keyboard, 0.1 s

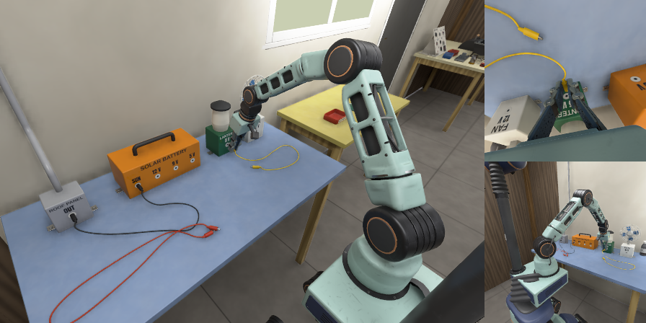R 0 613 889, -23 94 26, -75 0 -67, 11. Base. Camera 680, 3 61 79, 100 -6 0

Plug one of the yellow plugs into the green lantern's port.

> a2 w6 x11
